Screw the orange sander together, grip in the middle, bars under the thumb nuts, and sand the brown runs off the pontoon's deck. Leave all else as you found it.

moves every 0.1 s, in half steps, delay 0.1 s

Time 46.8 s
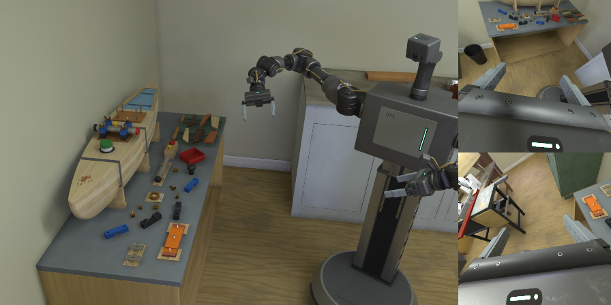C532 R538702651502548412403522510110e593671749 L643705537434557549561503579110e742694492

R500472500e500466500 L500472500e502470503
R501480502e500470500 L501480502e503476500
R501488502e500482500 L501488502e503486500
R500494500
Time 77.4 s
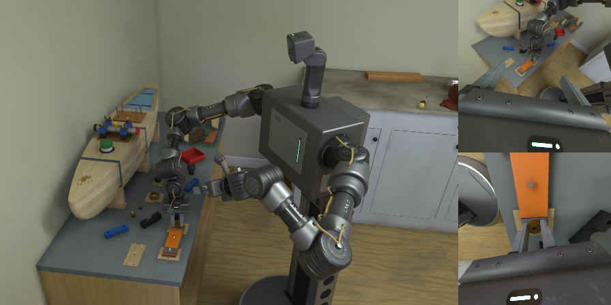C532 R454812602500600500400500505024e454712655 L493699521462557573589503545110e564687437

R501504502500612500500
R501504502502610499500
R501504502502610499500
R501504502500610500500
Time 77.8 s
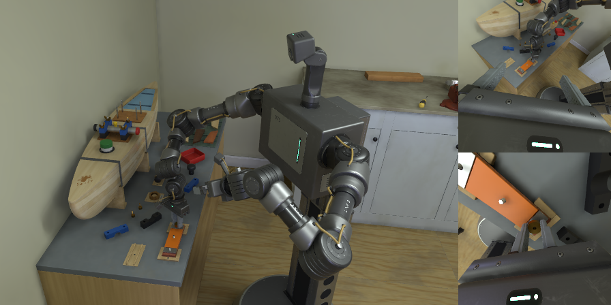C532 R454812602500600500433500574024e456716657 L493699521462557573589503545110e564687437

R501504502500612500500
R501504502500612500500e508514504
R503504500500610500500
R503504500500610500500e503506500
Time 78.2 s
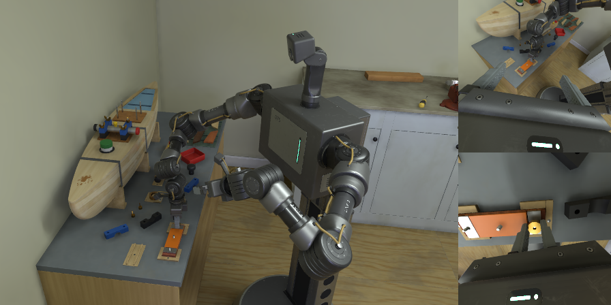C532 R454812602500600500505500600024e458720658 L493699521462557573589503545110e564687437

R503504500499610498500e502502499
R503504500499610498500
R503504500500610500500e502502499
R503504500499610498500
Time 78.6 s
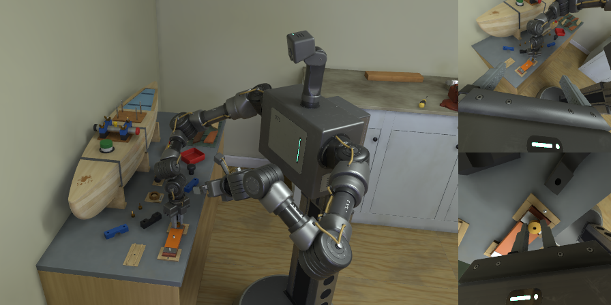C532 R454812602500600500574500567024e459721658 L493699521462557573589503545110e564687437

R503504500499610498500e499498498
R503504500500610500500e498498497
R503504500500610500500
R503504500499610498500e499500498
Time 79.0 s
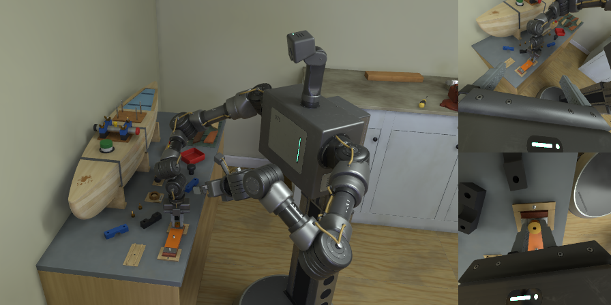C532 R454812602499600500600501495024e458720658 L493699521462557573589503545110e564687437

R502504499499610498500
R502504499500610500500
R502504499500612500500e502502499
R500504500499602498500
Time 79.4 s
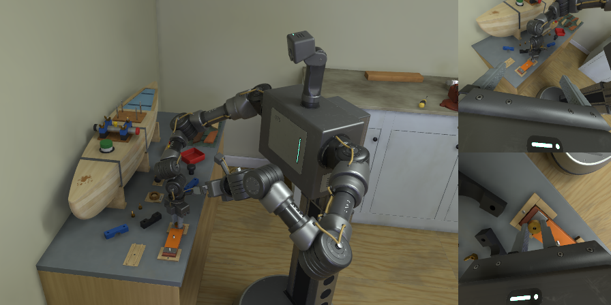C532 R454812602499600500567501426024e459721658 L493699521462557573589503545110e564687437

R500504500499568498500
hold
hold
hold
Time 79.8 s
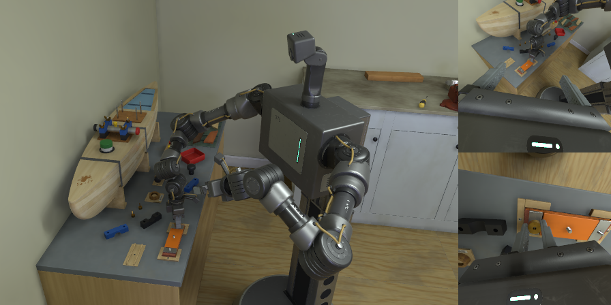C532 R454812602500600500525500403024e459721658 L494699521462557573589503545110e564687437

R500504500500500500510
hold
R500504500
hold
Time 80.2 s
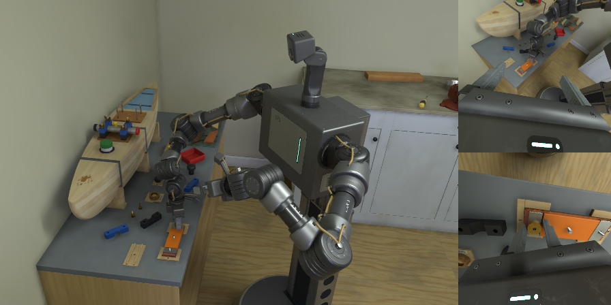C532 R454812602500600500525500403034e459722658 L493699521462557573589503545110e564687437

R501500502500478500500e494490499
R501498502500436500500
R500498500500404500500
R500500500500392500500
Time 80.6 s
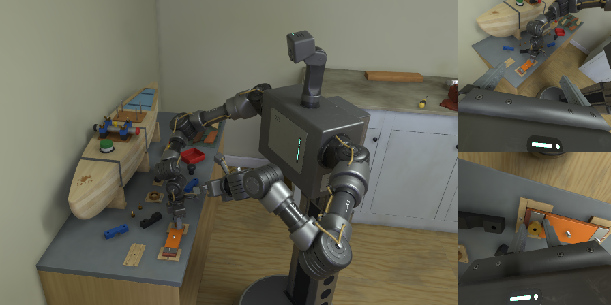C532 R454812602500600500543500410034e458720658 L493699521462557573589503545110e564687437

R500500500500390500500
R500498500500390500500e488478494
R500498500500390500500
R500498500500390500500
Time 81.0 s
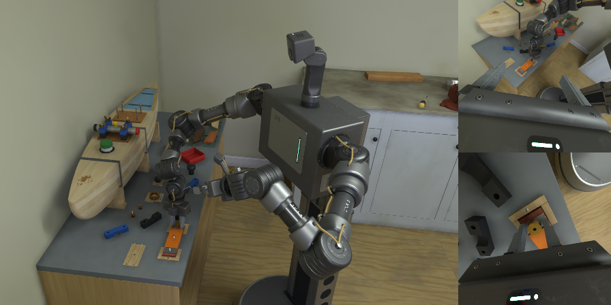C532 R454812602500600500594500466034e456717657 L493699521462557573589503545110e564687437

R502500499500392500500
R500500500500392500500
R500500500500390500500e488478491
R500498500500392500500
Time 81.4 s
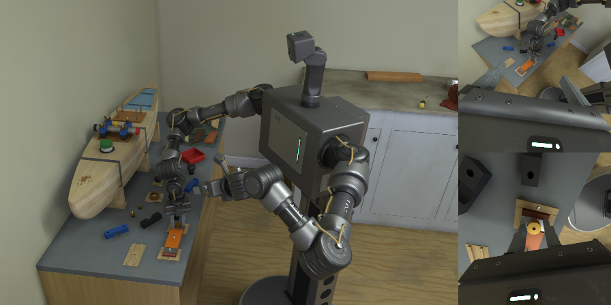C532 R454812602500600500590500543034e454713655 L493699521462557573589503545110e564687437

R501498502500392500500
R500500503500392500500
R498500501500390500500e491478487
R500500500500392500500
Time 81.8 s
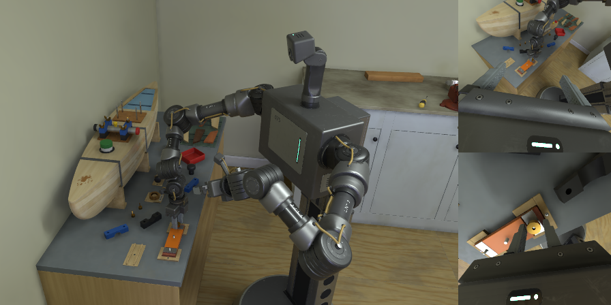C532 R454812602500600500533500594034e452709654 L493699521462557573589503545110e564687437

R500498497500390500500
R500500500500390500500
R500500500500392500500
R500500500500392500500e491476484
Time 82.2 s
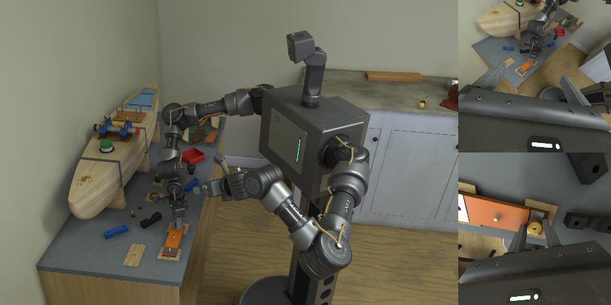C532 R454812602500600500457500590034e451705651 L493699521462557573589503545110e564687437

R500498500500390500500
R500498500500390500500
R500498500500392500500
R500500500500392500500e498494497
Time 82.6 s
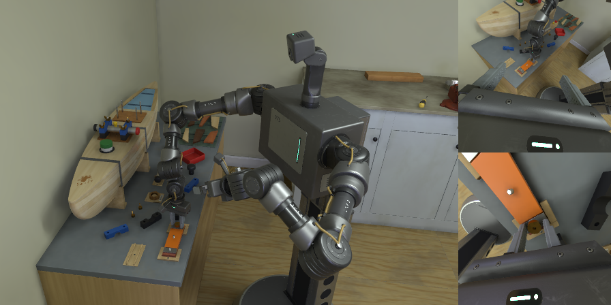C532 R454812602500600500406500533034e449701647 L493699521462557573589503545110e564687437

R500500500499392498500
R501500502500392500500e500500500
R499498498500390500500
R502500499500392500500
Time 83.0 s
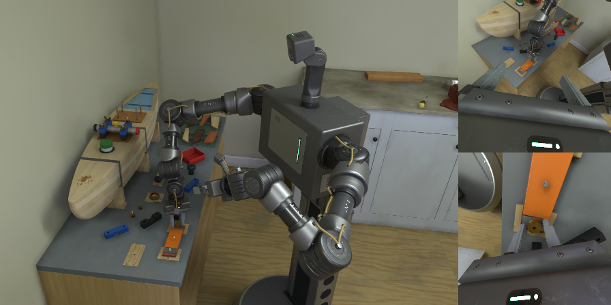C532 R454812602500600500410500457034e449699646 L493699521462557573589503545110e564687437

R499498498500414500500
R501500502500456500500
hold
hold
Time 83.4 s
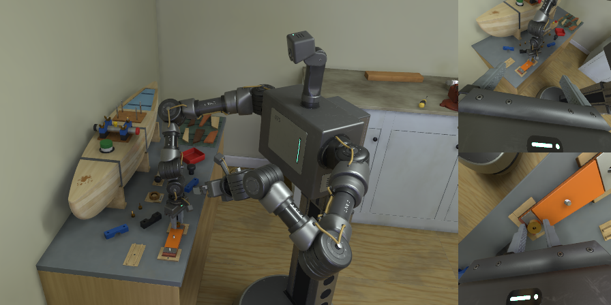C532 R454812602500600500448500414034e448697644 L493699521462557573589503545110e564687437

R500500500500502500480
hold
R500498500500500500500
hold
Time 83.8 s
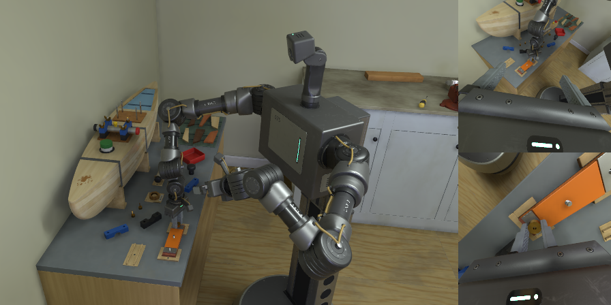C532 R454812602500600500448500414024e448697644 L493699521462557573589503545110e564687437

R500500500500524500500
R500500500500566500500
R500500500500596500500
R500500500500606500500
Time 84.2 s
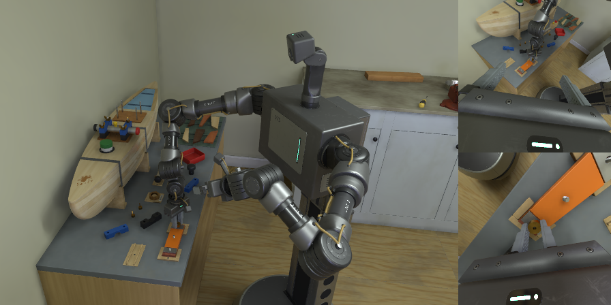C532 R454812602500600500432500427024e448698645 L493699521462557573589503545110e564687437

R500500500500608500500
R500500500500610500500
R500500500500610500500
R500500500500608500500
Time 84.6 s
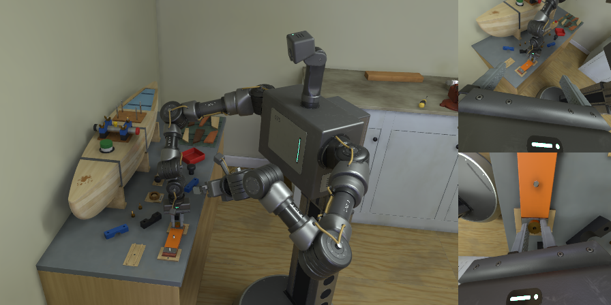C532 R454812602500600500400500496024e450703649 L493699521462557573589503545110e564687437

R500500500500608500500e507514512
R501500502500608500500
R501500502500610500500
R501500502500610500500
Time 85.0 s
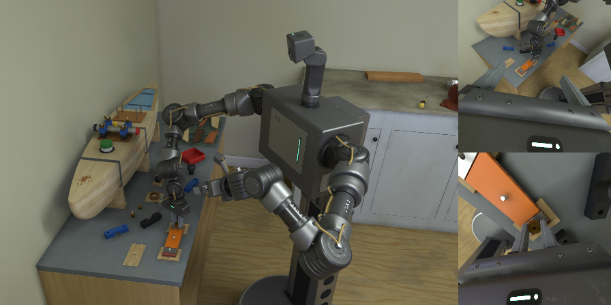C532 R454812602500600500426500567024e451707652 L493699521462557573589503545110e564687437

R500500500500608500500
R500500500500610500500
R502500499500610500500e506514508
R502500499500610500500
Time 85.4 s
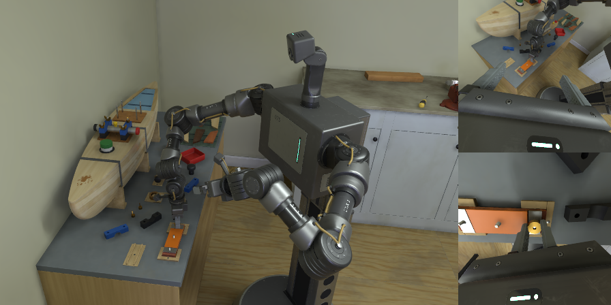C532 R454812602500600500495500600024e454712655 L493699521462557573589503545110e564687437

R502500499500608500500
R500500500500610500500
R500500500500608500500
R500500500500608500500
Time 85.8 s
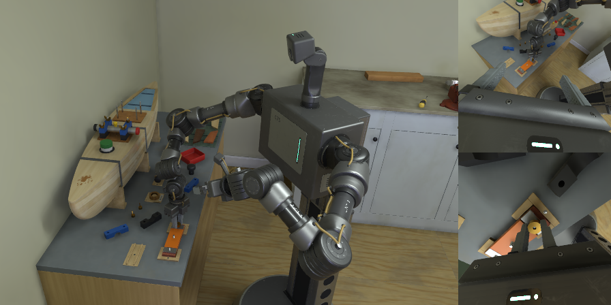C532 R454812602500600500568500574024e455715656 L493699521462557573589503545110e564687437

R500500500500610500500e506512505
R500498500500608500500
R502498499500608500500
R502500499500610500500
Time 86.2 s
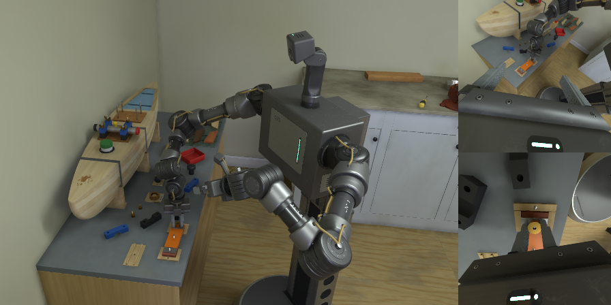C532 R454812602500600500600500505024e457718657 L493699521462557573589503545110e564687437

R500500500500610500500e505508504
R500500500500608500500e499496498
R500500500500610500500
R500500500500610500500
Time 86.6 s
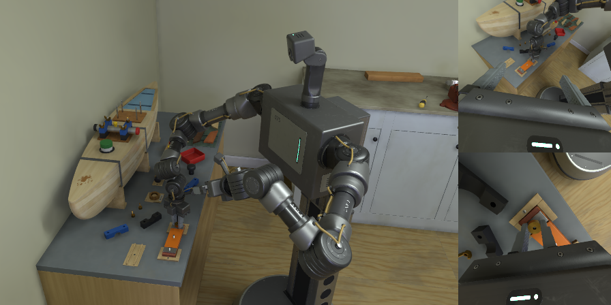C532 R454812602500600500574500433024e458720658 L493699521462557573589503545110e564687437

R500498500500586500500
R500498500500542500500
R500500500500512500500
hold
